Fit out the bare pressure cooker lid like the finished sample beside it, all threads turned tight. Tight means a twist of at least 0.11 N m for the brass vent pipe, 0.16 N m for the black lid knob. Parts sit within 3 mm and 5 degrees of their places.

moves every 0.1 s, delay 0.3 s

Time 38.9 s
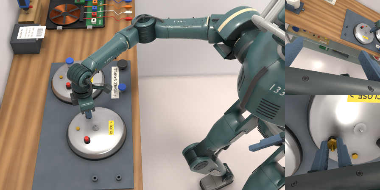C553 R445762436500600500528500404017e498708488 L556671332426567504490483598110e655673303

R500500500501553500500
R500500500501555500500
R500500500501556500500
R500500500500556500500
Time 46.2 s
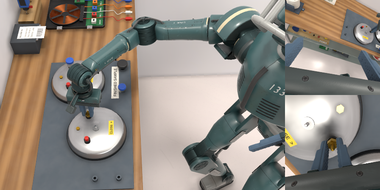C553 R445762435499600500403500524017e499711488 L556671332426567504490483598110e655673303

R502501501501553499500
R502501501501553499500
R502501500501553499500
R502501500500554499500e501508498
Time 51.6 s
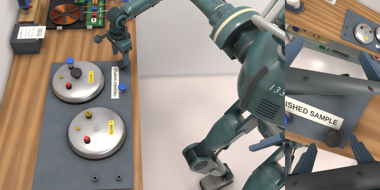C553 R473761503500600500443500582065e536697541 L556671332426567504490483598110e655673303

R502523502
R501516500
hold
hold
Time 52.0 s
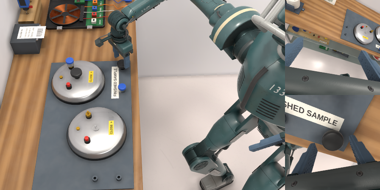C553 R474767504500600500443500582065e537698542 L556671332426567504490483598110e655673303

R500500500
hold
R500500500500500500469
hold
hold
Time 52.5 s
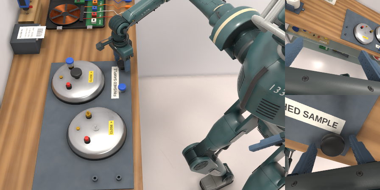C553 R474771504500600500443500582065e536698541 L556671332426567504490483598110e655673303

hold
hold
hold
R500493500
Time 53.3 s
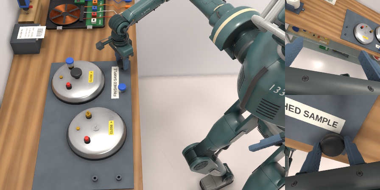C553 R474769504500600500443500582044e536698541 L556671332426567504490483598110e655673303

R490477463500456500500
R489488457499450500500
R488496455499448500500e470518475
R488499453500448500500e469516471
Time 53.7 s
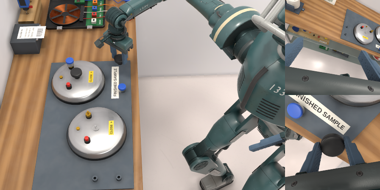C553 R472757497500600500422500563044e534699540 L556671332426567504490483598110e655673303

R488500453500448500500e470513469
R488500454500448500500e472513467
R488500454499448500500
R488501453499448500500
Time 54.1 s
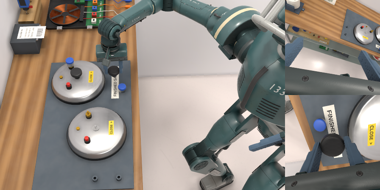C553 R467753476500600500401500484044e521707530 L556671332426567504490483598110e655673303

R488501453500448500500
R488500453500448500500
R488500453499447500500
R488500453499449500500
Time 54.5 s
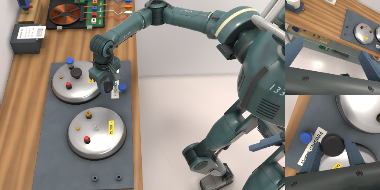C553 R461754456500600500439500421044e510712515 L556671332426567504490483598110e655673303

R488500453499450501500
R489500456499458501500
R491500463499470500500
R494500475500483500500
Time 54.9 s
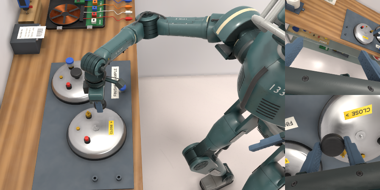C553 R456753437501600500509500400044e501712497 L556671332426567504490483598110e655673303

R497500488
hold
hold
R500500501500500500500
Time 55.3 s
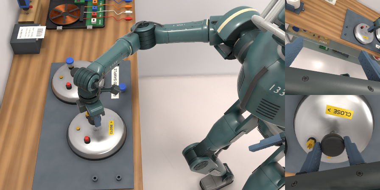C553 R452753423500600500546500411044e498711482 L556671332426567504490483598110e655673303

R500502500
R501507499
R501510499
R500511500
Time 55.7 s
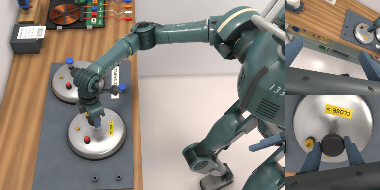C553 R452754423500600500546500411044e498711482 L556671332426567504490483598110e655673303

R500511500
R500511500
R500509500
hold
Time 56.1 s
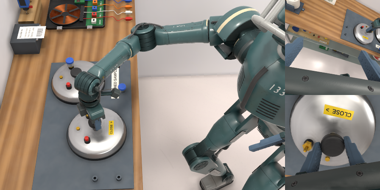C553 R452758423500600500546500411044e498712482 L556671332426567504490483598110e655673303

hold
hold
R500504500500522500500
R500504500500545500500
R500504500500555500500
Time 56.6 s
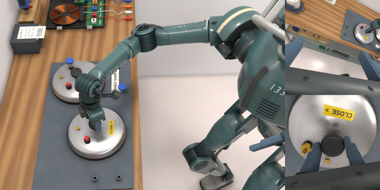C553 R452759423500600500546500411044e498713482 L556671332426567504490483598110e655673303

R500504501500557500500
R500504501500557500500
R500504501500557499500
R500504501500557499500
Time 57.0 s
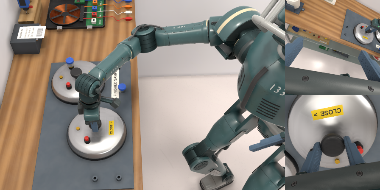C553 R452759423500600500497500400044e498714481 L556671332426567504490483598110e655673303

R500504501501557500500e502509497
R500504502501557499500e503510498
R500504502500557499500
R500504502501557499500
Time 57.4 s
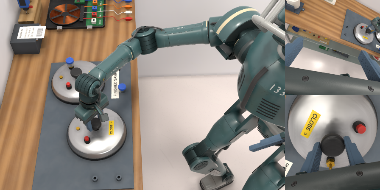C553 R452759422500600500433500426044e499716481 L556671332426567504490483598110e655673303

R500504502501557499500
R501504502501557499500
R501503502501557499500
R501503502501557499500
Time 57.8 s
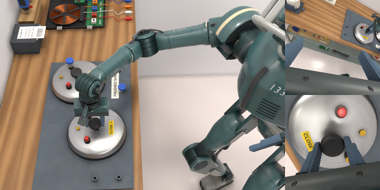C553 R452759422499600499400499508044e499718480 L556671332426567504490483598110e655673303

R501503502500558498500e503510495
R501503502500558498500
R501503502500557498500e501505498
R501503502500556498500
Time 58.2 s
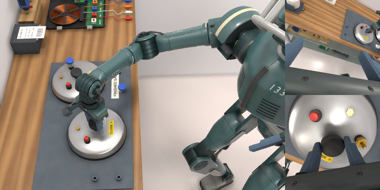C553 R452760422499600500430499571044e500721479 L556671332426567504490483598110e655673303

R501503502500557499500
R501503501500557499500e501501501
R501503501500557499500e500498503
R501503501500557499500
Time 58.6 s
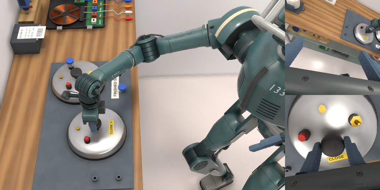C553 R452760422499600500504500600044e500723477 L556671332426567504490483598110e655673304

R501503501500557499500e500500502
R501503501500557499500
R500503501500554499500
R500503501500534499500
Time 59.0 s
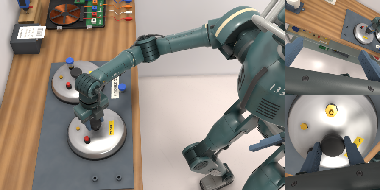C553 R452760423499600500575500566044e501723477 L556671332426567504490483598110e655673303

R500503501500514500500
hold
hold
R500503500500500499510
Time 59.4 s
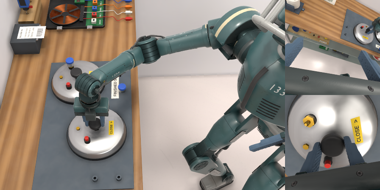C553 R452760423500600500600500493044e501724477 L556671332426567504490483598110e655673303

R500503500500500499509
R500502500
hold
R500499500500497500500
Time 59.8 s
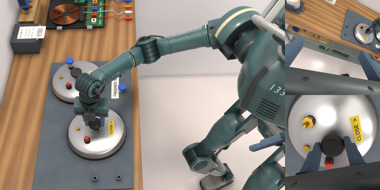C553 R452760423500600500600500491047e501724477 L556671332426567504490483598110e655673303

R500500500500478500500
R500500500500457501500
R500500500500447501500
R500500500500445500500
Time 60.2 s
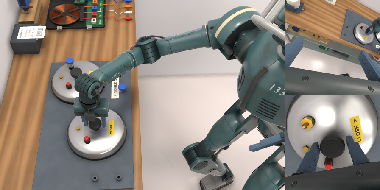C553 R452760423500600500600500492053e501724477 L556671332426567504490483598110e655673303

R500500500499445500500
R500500500499445500500
R500500500500444500500
R500500500500444500500
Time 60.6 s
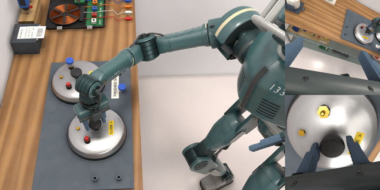C553 R452760423500600500582500558053e500721479 L556671332426567504490483598110e655673303

R500500500500444500500
R500500500499444500500
R500500500499444500500
R501500500500444500500
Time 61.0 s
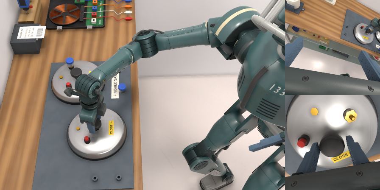C553 R452760423500600500515500599053e499718480 L556671332426567504490483598110e655673303

R500500500500445500500
R500500500499444500500
R500500500499444500500
R500500500499444500500
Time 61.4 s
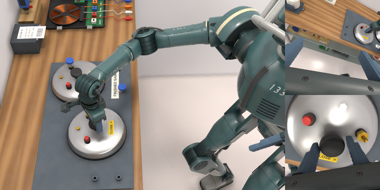C553 R452760423500600500439500580053e499716481 L556671332426567504490483598110e655673303

R500500500500444500500
R500500500500445500500
R500500500499444500500
R500500500499445500500
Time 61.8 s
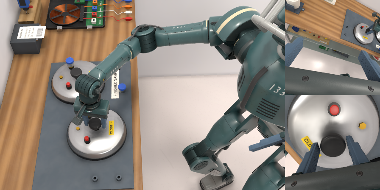C553 R452760423500600500401500511053e498714482 L556671332426567504490483598110e655673303

R500500500499444500500
R500500499500444500500
R500500500500444500500e500500499
R501501500500444500500
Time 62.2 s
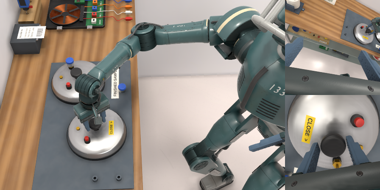C553 R452760423500600500423500436053e498712482 L556671332426567504490483598110e655673303

R501501500499444500500
R500500500499448500500
R500499500500467500500
hold
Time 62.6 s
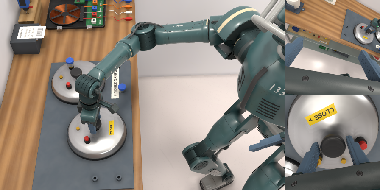C553 R452760423500600500493500400053e498711482 L556671332426567504490483598110e655673303

R500500500500498500500
R500501500500500500480
hold
R500500500
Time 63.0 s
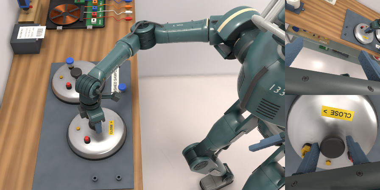C553 R452760423500600500542500409053e498710482 L556671332426567504490483598110e655673303

hold
R500500500500504500500
R500500500500523500500
R500500500500543500500
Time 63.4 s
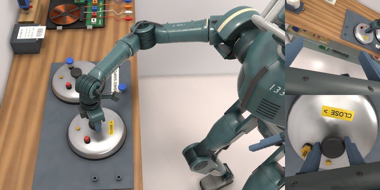C553 R452760423500600500542500409044e498710482 L556671332426567504490483598110e655673303

R500500500500553500500
R500500500501555500500
R500500501501556500500
R500500501501556500500
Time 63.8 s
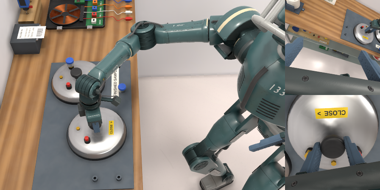C553 R452760423500600500512500401044e498711482 L556671332426567504490483598110e655673303

R500500501501556500500
R500499502501556500500
R500499502501556499500
R500499502501556499500
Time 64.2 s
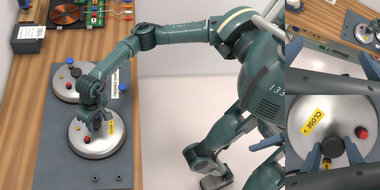C553 R452761422500600500437499422044e498712482 L556671332426567504490483598110e655673303

R500499501501556499500
R501499501501556499500
R501499501501556499500
R501499501500556499500e501507497
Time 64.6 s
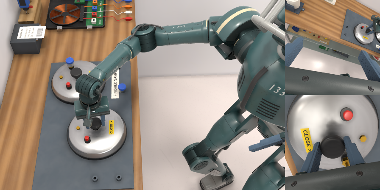C553 R452761423499600499400499492044e498714482 L556671332426567504490483598110e655673303

R501499501500556499500
R501499500500555499500
R501499500500556499500
R501499500500556499500
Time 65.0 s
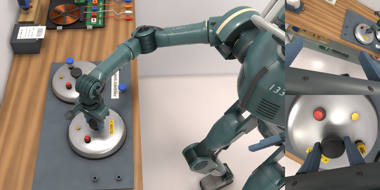C553 R452761423499600500425499567044e499716481 L556671332426567504490483598110e655673303

R501499500500555499500
R501499499500556499500
R501499499500556499500
R501498499500556500500
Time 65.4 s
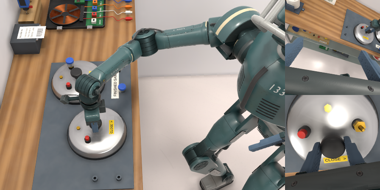C553 R452761423499600500496500600044e499718481 L556671332426567504490483598110e655673303

R501498499500555500500
R501498498500555500500e503509494
R500498498500555500500
R500498498500552500500
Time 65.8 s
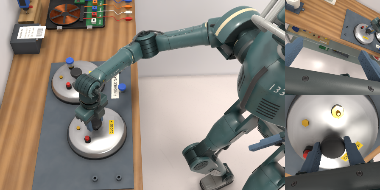C553 R452761423500600500570500572044e500720480 L556671332426567504490483598110e655673303

R499498499500533500500
R499498499499513500500
hold
hold
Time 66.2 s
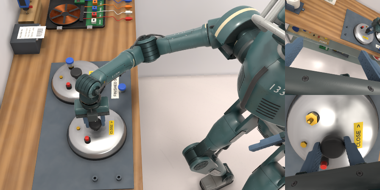C553 R453761423500600501599500511044e501724478 L556671332426567504490483598110e655673303

R499498499500500500510
R499498500500500500509
R500499500
hold
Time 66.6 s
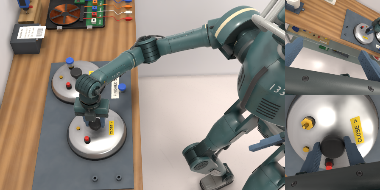C553 R453761423500600500600500490044e501724478 L556671332426567504490483598110e655673303

R500500500500496500500
R500500500500477500500
R500500500500457500500
R500500500499446500500
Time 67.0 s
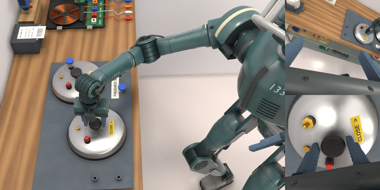C553 R452760423500600500599500490053e501724477 L556671332426567504490483598110e655673303

R500501500499445500500
R500500500500444500500
R500500499500444500500
R500500500500444500500
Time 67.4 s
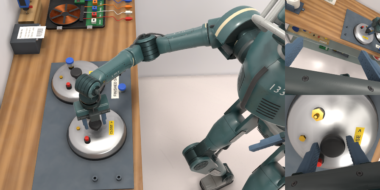C553 R452760423500600500592500540053e500722479 L556671332426567504490483598110e655673303

R501500500500444500500
R500500500499444500500
R500500500499445500500
R500500500500445500500
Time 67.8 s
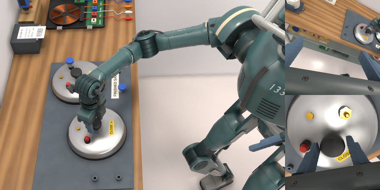C553 R452760423500600500535500594053e499719480 L556671332426567504490483598110e655673303

R501500500500444500500
R500500500499444500500
R500500500499445500500e499498501
R500500500500445500500
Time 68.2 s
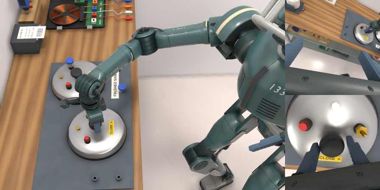C553 R452760423500600500466500594053e499716481 L556671332426567504490483598110e655673303

R500500500500444500500
R500500500499444500500
R500500500499444500500
R500500500499445500500
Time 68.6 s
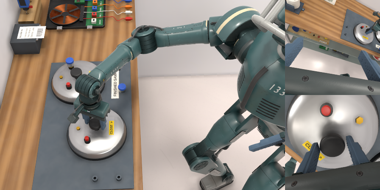C553 R452760423500600500405500531053e498715481 L556671332426567504490483598110e655673303

R500500500500445500500
R500500500500444500500
R500500499500444500500
R500500500499445500500
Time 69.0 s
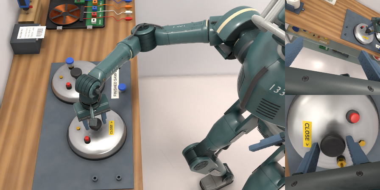C553 R452760423500600500412500453053e498713482 L556671332426567504490483598110e655673303

R500500500499445500500
R500500500500444500500
R500500500500448500500
R500500500500467500500
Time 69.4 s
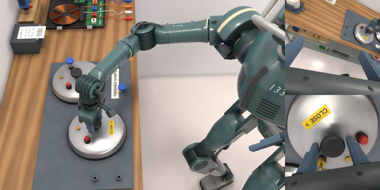C553 R452760423500600500464500407053e498711482 L556671332426567504490483598110e655673303

hold
R500500500500498500500
R500500500500500500480
hold
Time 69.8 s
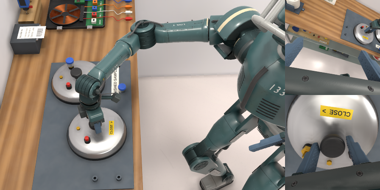C553 R452760423500600500537500407053e497710483 L556671332426567504490483598110e655673303

hold
hold
R500500500500504500500
R500500500500522500500
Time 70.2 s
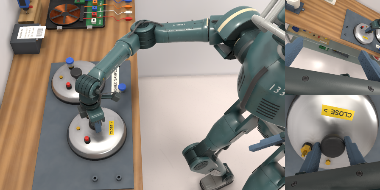C553 R452760423500600500542500409045e497710483 L556671332426567504490483598110e655673303

R500500500500543500500
R500500500500553500500
R500500500501555500500e501506498
R500500500501556500500
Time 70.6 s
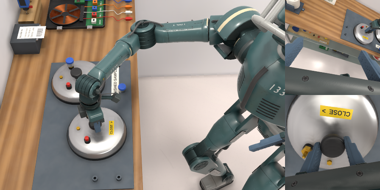C553 R452760423500600500530500405044e498710483 L556671332426567504490483598110e655673303

R500500501501556500500
R500500501501556499500
R500500501501556499500
R500500501501556499500
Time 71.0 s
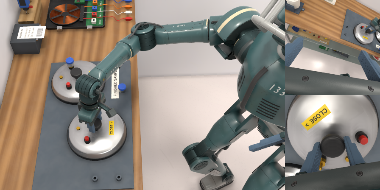C553 R452760423500600500463500407044e498712482 L556671332426567504490483598110e655673303

R500500501501556499500
R500499501501556499500
R500499501501556499500
R501499501501556499500
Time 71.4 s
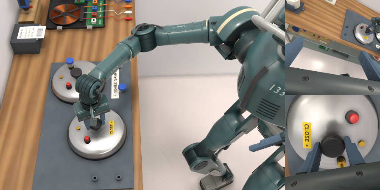C553 R452760422499600499407499463044e498713482 L556671332426567504490483598110e655673303

R501499501500556499500
R501499501500555499500
R500499501500555499500
R500499501500556499500e502508496
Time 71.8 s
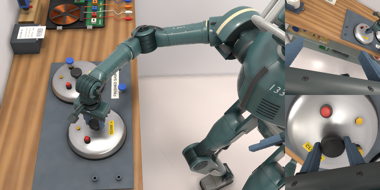C553 R452761422499600500409499541044e498715482 L556671332426567504490483598110e655673303

R500499501500556499500
R500499501500556499500
R500499501500556499500
R500499500500556500500
